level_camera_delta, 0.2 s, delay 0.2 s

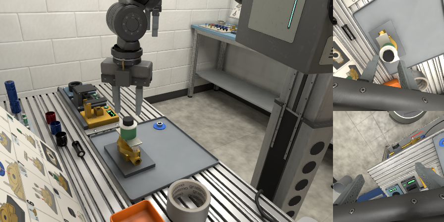R -48 196 1011, 0 100 0, 29 0 -96, 110. L -78 301 557, 0 100 0, 99 0 -11, 42. Base. Camera 1325, 3 48 88, 100 -6 0

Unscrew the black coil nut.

R501500501 L501503501500500500497 B500500500
